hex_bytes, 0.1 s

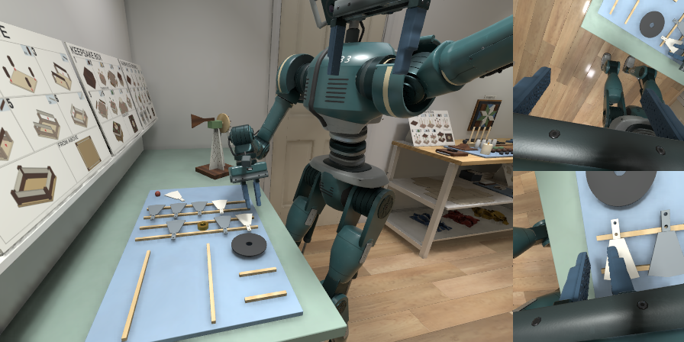R 2 341 647, 19 94 -27, -95 10 -31, 22. L 163 -33 395, 0 100 0, -48 -1 87, 110. Base. Camera 1209, 1 34 94, 100 -4 0

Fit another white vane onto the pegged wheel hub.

82283F88D79D7C582ECBD800800800800800800000800800800
